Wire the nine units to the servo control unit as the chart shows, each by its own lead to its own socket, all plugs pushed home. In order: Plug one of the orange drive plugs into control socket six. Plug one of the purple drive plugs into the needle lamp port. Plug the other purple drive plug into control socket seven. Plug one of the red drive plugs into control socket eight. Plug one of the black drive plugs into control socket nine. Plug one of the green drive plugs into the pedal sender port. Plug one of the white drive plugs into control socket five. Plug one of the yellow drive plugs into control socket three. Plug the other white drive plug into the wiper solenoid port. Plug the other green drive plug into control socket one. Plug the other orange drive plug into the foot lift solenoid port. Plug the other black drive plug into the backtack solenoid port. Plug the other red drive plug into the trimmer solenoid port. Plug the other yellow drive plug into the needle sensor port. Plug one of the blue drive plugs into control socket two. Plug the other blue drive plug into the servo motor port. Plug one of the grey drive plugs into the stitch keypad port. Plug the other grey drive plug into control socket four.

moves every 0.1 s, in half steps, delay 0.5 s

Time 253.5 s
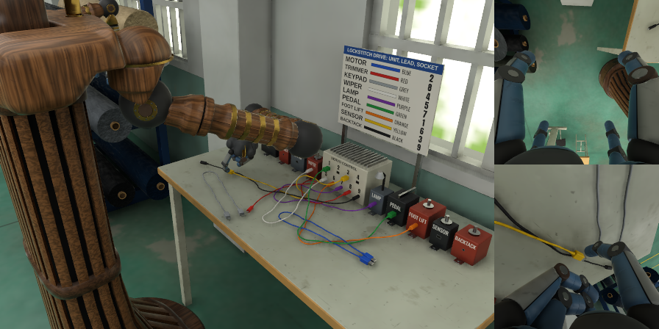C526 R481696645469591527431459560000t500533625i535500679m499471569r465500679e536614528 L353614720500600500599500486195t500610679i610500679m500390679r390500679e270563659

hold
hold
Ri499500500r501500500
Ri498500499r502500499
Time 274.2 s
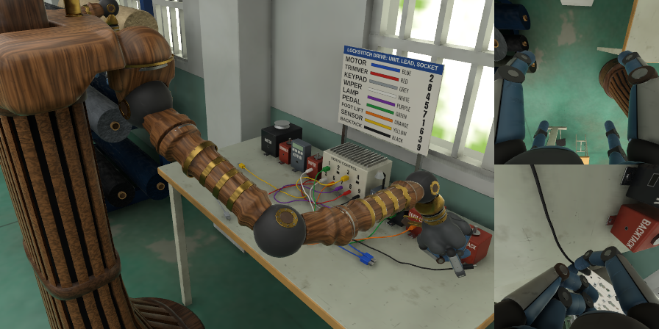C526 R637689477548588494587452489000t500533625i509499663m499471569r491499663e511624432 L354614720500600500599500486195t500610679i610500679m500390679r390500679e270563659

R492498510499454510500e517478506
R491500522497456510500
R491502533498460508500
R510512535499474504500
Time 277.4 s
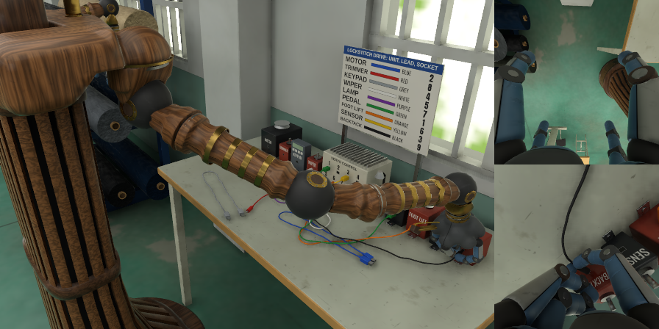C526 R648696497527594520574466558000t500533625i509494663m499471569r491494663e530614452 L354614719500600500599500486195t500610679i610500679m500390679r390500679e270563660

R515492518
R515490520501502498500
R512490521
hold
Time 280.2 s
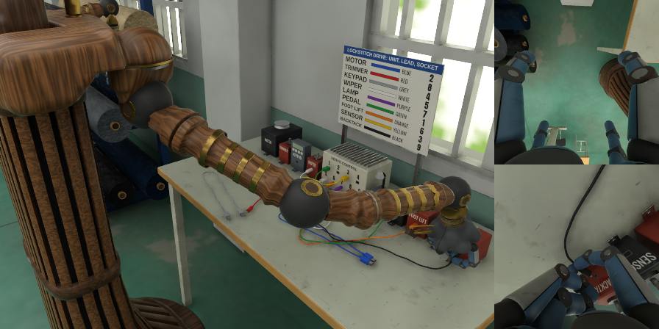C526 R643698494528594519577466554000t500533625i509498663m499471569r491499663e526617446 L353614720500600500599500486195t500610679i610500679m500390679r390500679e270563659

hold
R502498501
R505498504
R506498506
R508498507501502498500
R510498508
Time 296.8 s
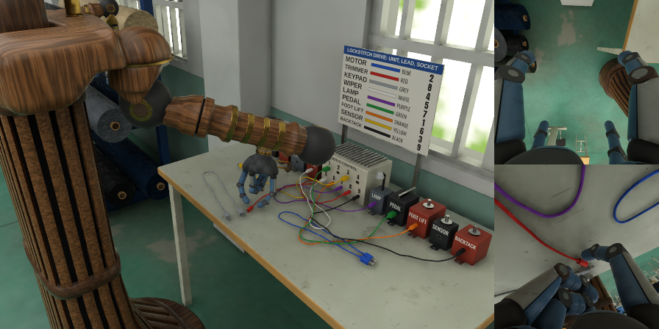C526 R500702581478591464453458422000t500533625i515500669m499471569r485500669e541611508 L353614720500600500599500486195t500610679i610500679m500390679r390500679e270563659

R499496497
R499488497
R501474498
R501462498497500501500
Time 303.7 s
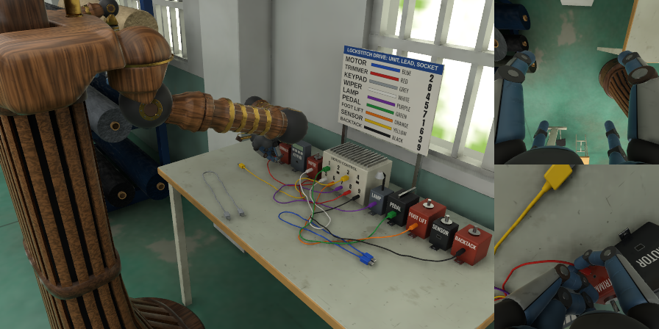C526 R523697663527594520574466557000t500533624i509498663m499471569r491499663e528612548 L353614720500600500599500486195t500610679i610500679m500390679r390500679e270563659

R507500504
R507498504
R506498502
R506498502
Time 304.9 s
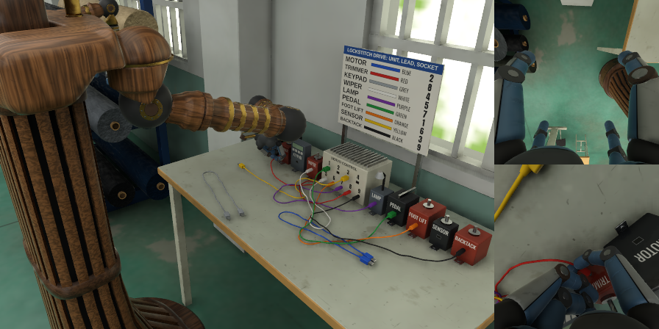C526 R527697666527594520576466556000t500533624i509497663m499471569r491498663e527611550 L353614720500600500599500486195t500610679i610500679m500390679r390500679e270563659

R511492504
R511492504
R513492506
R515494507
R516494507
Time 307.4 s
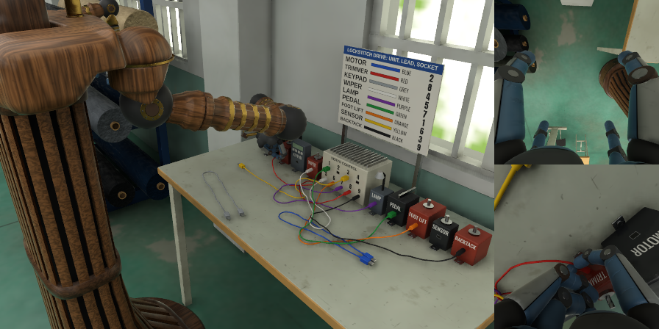C526 R528695667528594520577466554000t500533625i510496663m499471569r491497663e527610551 L353614720500600500599500486195t500610679i610500679m500390679r390500679e270563659

Ri504503502r497502502
Ri504502503r496501503
Ri504501503
Ri504500503r496500503
Ri504500502r496500503
Ri504500502r496500502
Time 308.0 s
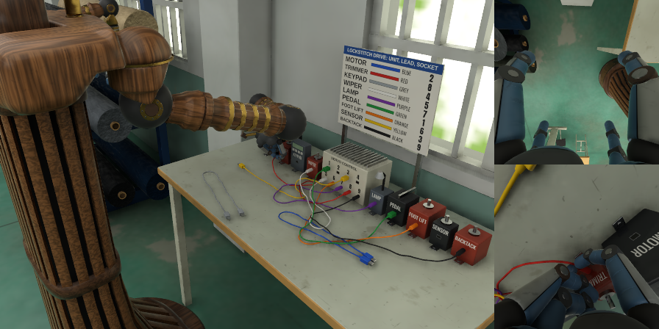C526 R527695666528594520577466554000t500533625i512499664m499471569r489499664e527611551 L353614720500600500599500486195t500610679i610500679m500390679r390500679e270563659

Ri504500502r496500502
Ri504500502r496500502
Ri504500502r496500502
R499496497i505500503r495500503
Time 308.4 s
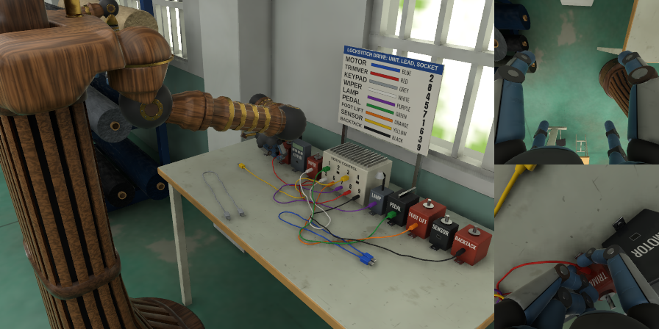C526 R528695666528594520577466554000t500533624i517500667m499471569r484500667e527611551 L353614720500600500599500486195t500610679i610500679m500390679r390500679e270563659

R492484493i505500503r495500503
R483470486500498500500i505500503r495500503
R468444477500494500500i504500502r495500503
R452420472500490500500i503500502r495501502e520464485
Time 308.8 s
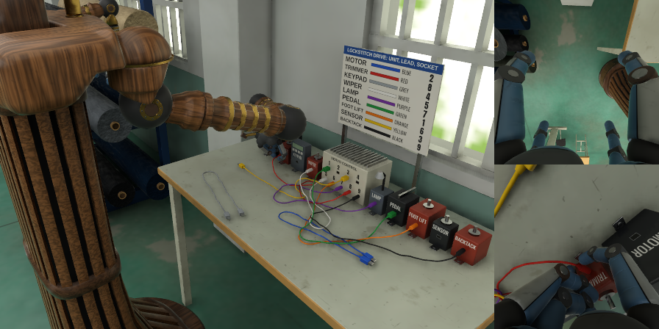C526 R528695666528594520577466554000t500533625i521500669m499471569r480500669e527611551 L353614720500600500599500486195t500610679i610500679m500390679r390500679e270563659

R443414475501478498500i503500502r495501502e520460485
R442426479501464498500r496500502e520460485
R456452486500454500500
R474476489500450500500i502500501
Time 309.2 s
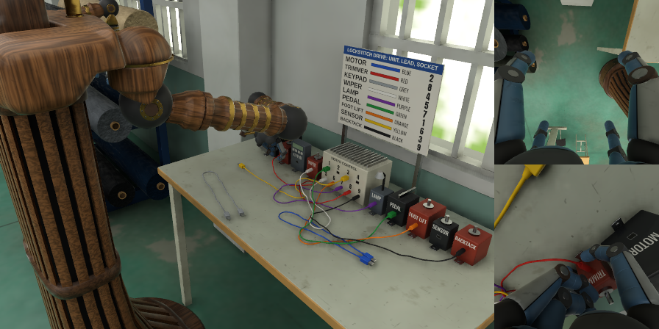C526 R524689664527594521576466556000t500533624i527500673m499471569r474499673e529609548 L353614720500600500599500486195t500610679i610500679m500390679r390500679e270563659

R482490492502448501500r499500501
R485494493502448501500i501500501r499500501e513490473
R487494494503448499500i501500501r499500501e512488477
R487496494504448499500r499500501e510496476
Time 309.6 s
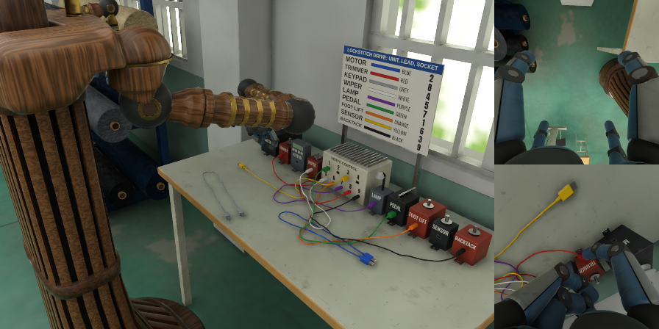C526 R513674660524593527563464569000t500533625i529500674m499471569r469500675e534600543 L353614720500600500599499486195t500610679i610500679m500390679r390500679e270563659

R487500494504448501500i501500501r499500501e509498478
R489498494502448501500r499500501
R489500494502448501500i501500501r498500501
R487500494503448503500
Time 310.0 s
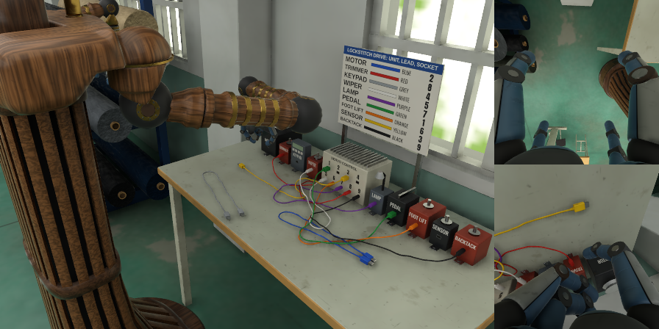C526 R509672659513593535531463587000t500533625i531500675m499471569r468500677e537598537 L353614720500600500599500486195t500610679i610500679m500390679r390500679e270563659

R482504492503448503500i501500501r499500501e500508494
R475510492504450501500e497508501
R461530489502456501500i501500501e492518510
R449548488502464501500i501500501
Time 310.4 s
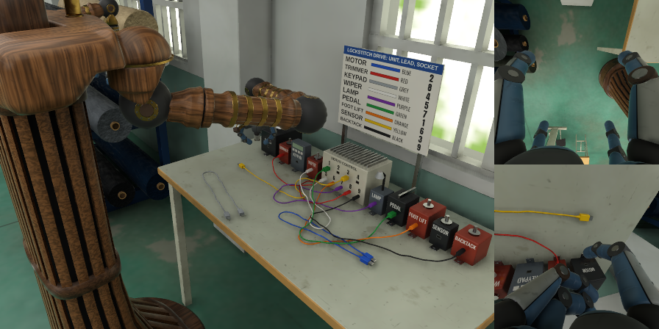C526 R505673659497592539490461592000t500533624i532500676m499471569r467500678e539598532 L353614720500600500599500486195t500610679i610500679m500390679r390500679e270563659

R459554489502476501500
R480550491i501500501
R493536496500498500500
R499520497
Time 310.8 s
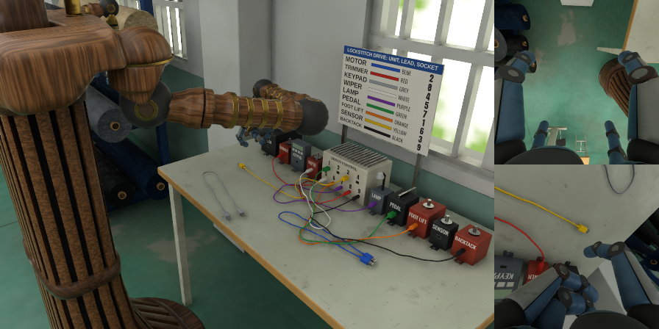C526 R500675658483591537461459583000t500533625i533500677m499471569r465500679e539600531 L353614720500600500599500486195t500610679i610500679m500390679r390500679e270563659

R501508496
hold
R499498497
hold
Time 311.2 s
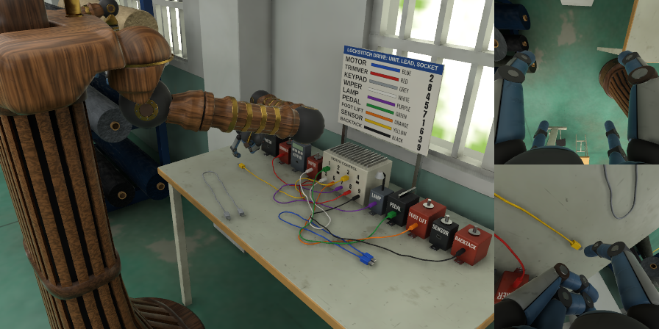C526 R493687656477591535450459576000t500533625i535500679m499471569r465500679e537607532 L353614720500600500599500486195t500610679i610500679m500390679r390500679e270563659

hold
hold
R501512498e496504505
R501528498499498502500e494512506
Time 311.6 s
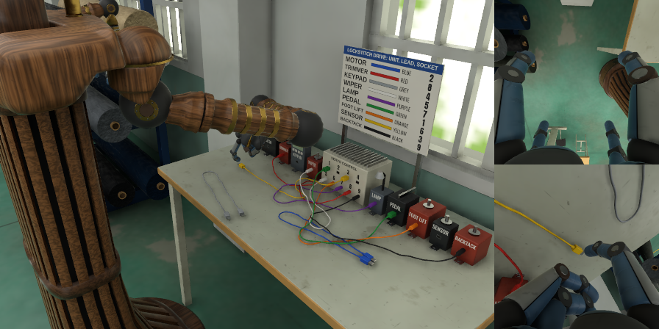C526 R493688656477591535450459576000t500533625i535500679m499471569r465500679e537608532 L353614720500600500599500486195t500610679i610500679m500390679r390500679e270563659

R499540497e489524507
R498544499e488528505
R498534499e491516508
R501522498503500499500
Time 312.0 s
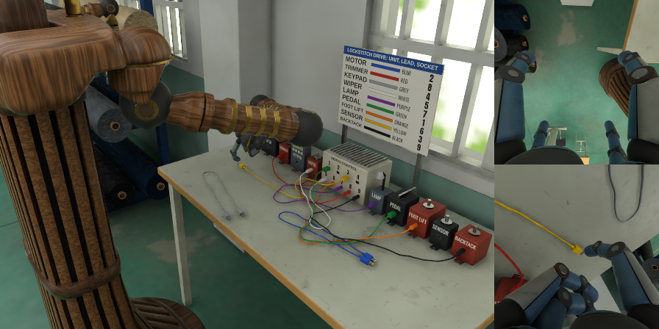C526 R493689656477591535450459576000t500533625i535500679m499471569r465500679e536608532 L353614720500600500599500486195t500610679i610500679m500390679r390500679e270563659

R501510496
R499502496
R499498497500500500500
hold
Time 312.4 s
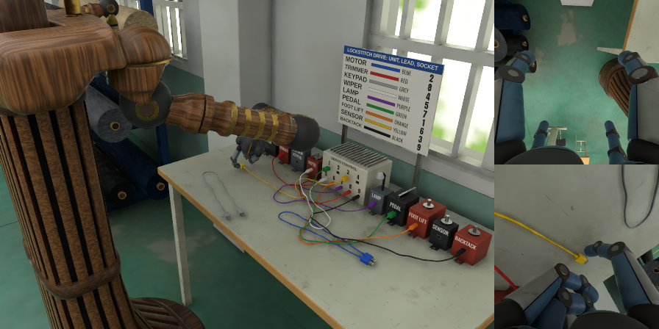C526 R493698657476591534449459576000t500533625i535500679m499471569r465500679e535612533 L353614720500600500599500486195t500610679i610500679m500390679r390500679e270563659

hold
hold
Ri499500500r501500500
hold
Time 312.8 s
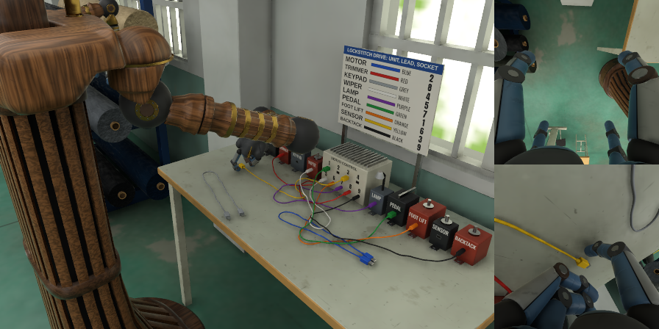C526 R493700657476591534449458575000t500533625i535500679m499471569r465500679e534613533 L353614720500600500599500486195t500610679i610500679m500390679r390500679e270563659

Ri498500499r502500499
Rr502500499
Ri498500499r502500499
Ri498500499r502500499
Rr502500499
Ri498500499r502500499
Ri498500499r502500499
Rr502500499
Ri498500499r502500499
Rr502500499
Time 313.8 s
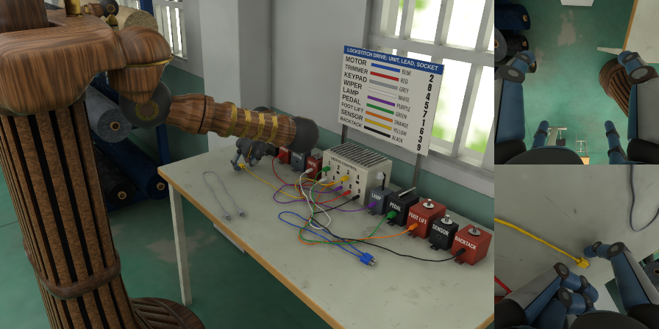C526 R493700657476591534449458575000t500533624i531500677m499471569r469500677e534613533 L353614720500600500599500486195t500610679i610500679m500390679r390500679e270563659

R501500498i483500491r517500491
R498512499r517500491
R495524503500502500500i483500491r516500491
R496520501i485500489r515500489
R498508499i485500489r515500489
Ri486500488r514500488
R499498497i486500488r514500488
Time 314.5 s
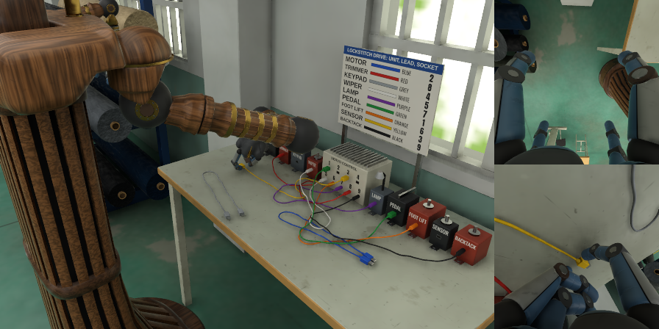C526 R493701657476591534449458575000t500533625i518500670m499471569r482500670e534614533 L353614720500600500599500486195t500610679i610500679m500390679r390500679e270563659

R499492497
R501486498
R501474498502500501500
R501464496504500501500
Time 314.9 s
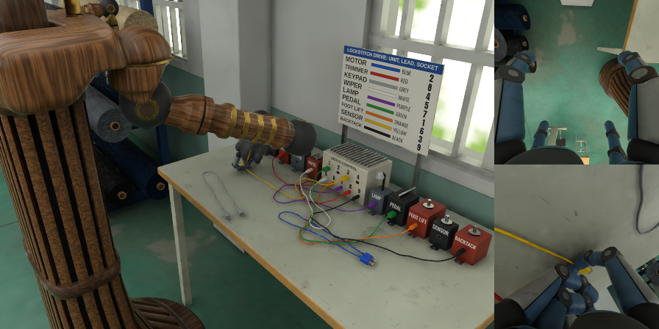C526 R492704657477591534450458576000t500533625i509500664m499471569r491500664e533616534 L353614720500600500599500486195t500610679i610500679m500390679r390500679e270563659

R501454496509500505500e511490480
R499450496514500509500e512496470
R501448496515500511500
R501450496517500512500
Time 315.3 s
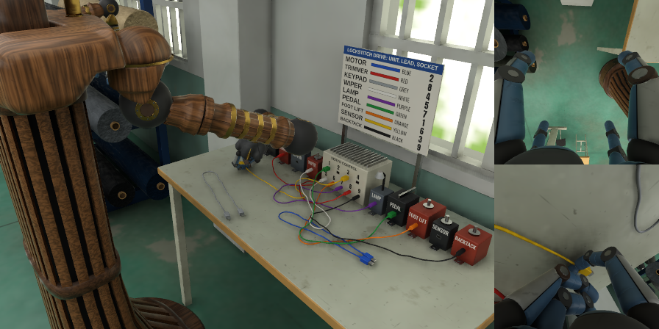C526 R492701657477591535450458576000t500533624i509500664m499471569r491500664e534615533 L353614720500600500599500486195t500610679i610500679m500390679r390500679e270563659

R501462498514500509500
R499478497508500507500
R499490497
R501496498
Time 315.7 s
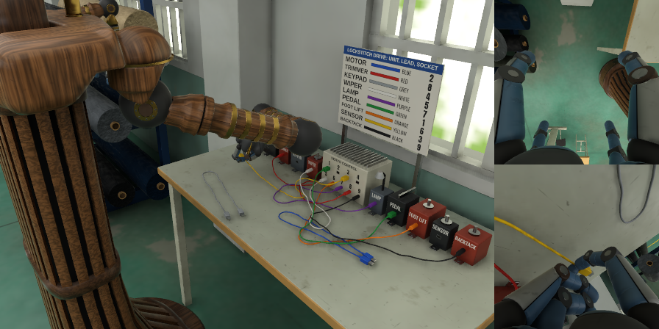C526 R492690657472586543452449572000t500533625i509500664m499471569r491500664e536614527 L353614720500600500599500486195t500610679i610500679m500390679r390500679e270563659

hold
hold
R507492484500506500500
R519486468500516500500e511492466
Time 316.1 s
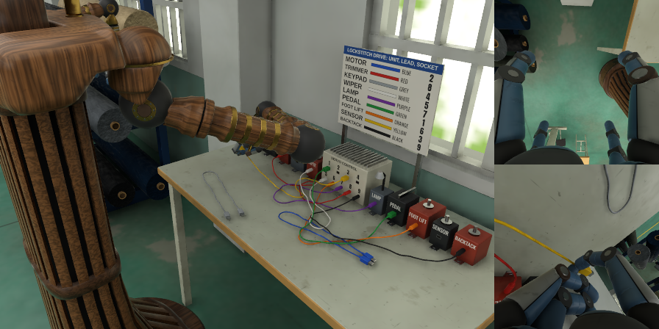C526 R492685657468582548455442568000t500533624i509500664m499471569r491500664e537616522 L353614720500600500599500486195t500610679i610500679m500390679r390500679e270563659

R538474443502530501500e516490432
R551462420502542501500
R559458410502548501500
R558462412500548500500
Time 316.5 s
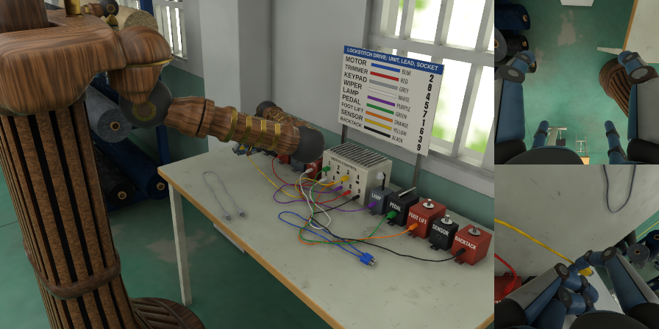C526 R494684656470582549458442570000t500533625i509500664m499471569r491500664e537615520 L353614720500600500599500486195t500610679i610500679m500390679r390500679e270563659

R557466416500548500500e495508412
R556472417500550500500e491510419
R556480419498550499500
R558486420498550499500
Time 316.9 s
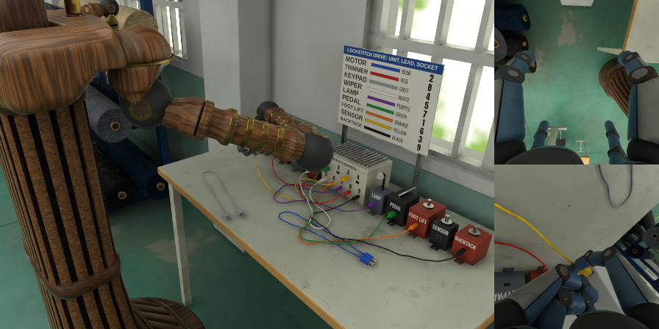C526 R505676639487581558482441579000t500533624i509500664m499471569r491500664e540615500 L353614720500600500599499486195t500610679i610500679m500390679r390500679e270563659

R556492424500550500500
R554498425500550500500e474530451
R553504427498550499500e476526463
R553506427498550499500e476526469
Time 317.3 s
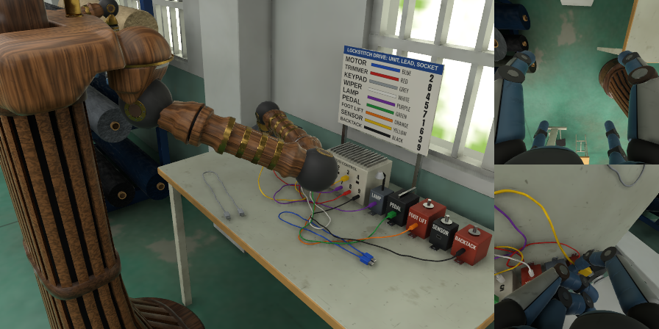C526 R517671624506581559508441580000t500533624i509500664m499471569r491500664e537618481 L353614720500600500599499486195t500610679i610500679m500390679r390500679e270563659

R553508429498550499500
R553508429498550499500
R555508429498552499500
R555508429498552499500e482524492
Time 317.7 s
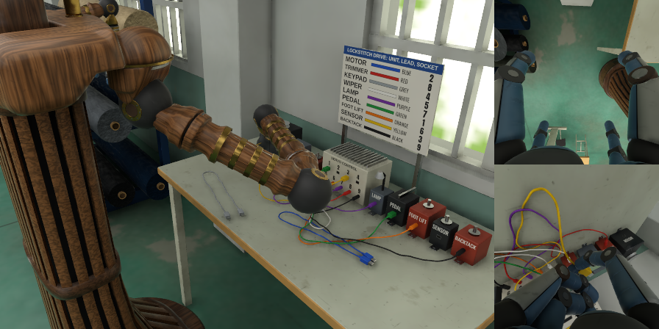C526 R530670607527580553537441571000t500533625i509500664m499471569r491500664e531624468 L353614720500600500599499486195t500610679i610500679m500390679r390500679e270563659

R555508429496550499500e487518496
R555508428496550499500e486518498
R558510424497550501500e485520495
R562512419497552501500e485520495
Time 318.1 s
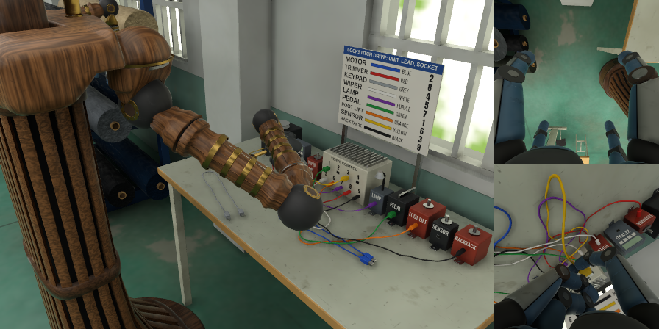C526 R542671591544581540561441553000t500533624i509500664m499471569r491500664e525632461 L353614720500600500599500486195t500610679i610500679m500390679r390500679e270563659

R565514418497550501500e485516495
R567514417497548501500e485514493
R565516418497544503500e488512492
R564516420499540504500e489508490
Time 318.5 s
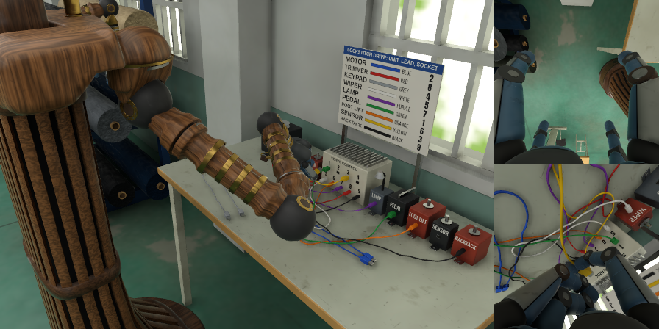C526 R556673573556581518578442523000t500533625i509500664m499471569r491500664e521636458 L353614720500600500599500486195t500610679i610500679m500390679r390500679e270563659

R564516420499538502500e490506491
R564516420499536502500e492504491
R561514423499532504500e492502491
R559512429499528502500e495498490
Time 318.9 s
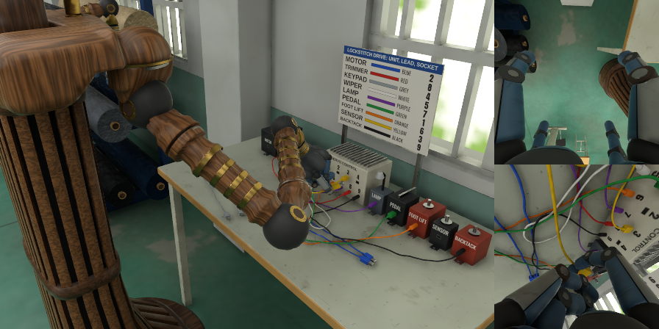C526 R571677555556583498582444496000t500533624i509500664m499471569r491500664e517639455 L353614720500600500599500486195t500610679i610500679m500390679r390500679e270563659

R556514432499522502500e495498488
R553514435501518503500e496496486
R550512438501514503500e496494486
R549510440501512503500e496492486
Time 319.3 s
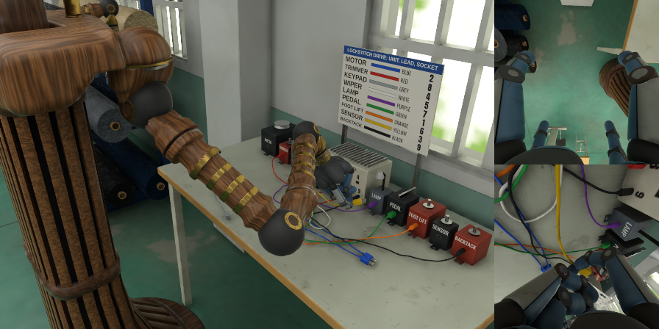C526 R583680539552584485581446477000t500533625i509500664m499471569r491500664e514640452 L353614720500600500599500486195t500610679i610500679m500390679r390500679e270563659

R548510444502508501500e498492487
R545510447502506501500e499492485
R543510447501504503500e498492487
R542510449501504503500e499492489
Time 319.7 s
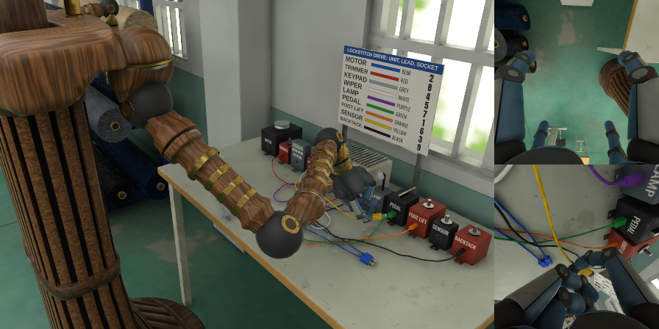C526 R596683523547585477577448464000t500533624i509500664m499471569r491500664e513639449 L353614720500600500599500486195t500610679i610500679m500390679r390500679e270563659

R538510454502504501500e501492492
R532508460e502492494
R524502472500502500500
R514500482500502500500
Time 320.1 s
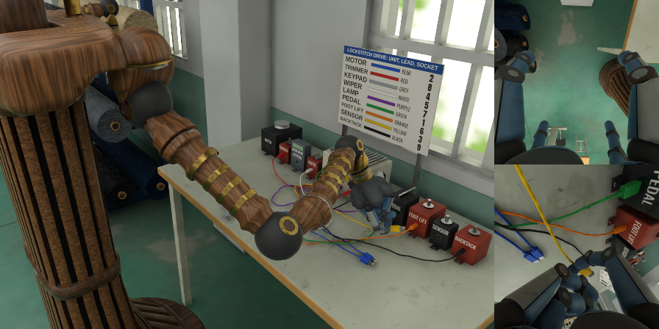C526 R604685513544586476577449460000t500533624i509500664m499471569r491500664e513637446 L353614720500600500599500486195t500610679i610500679m500390679r390500679e270563659

hold
hold
hold
R499500497
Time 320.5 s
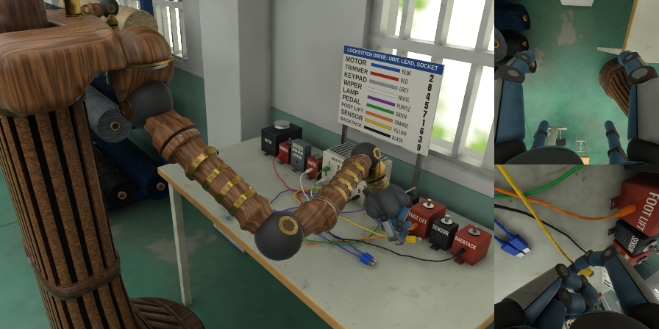C526 R612687505543587475576451458000t500533625i509500664m499471569r491500664e513636444 L353614720500600500599500486195t500610679i610500679m500390679r390500679e270563659

hold
R498500499
hold
hold
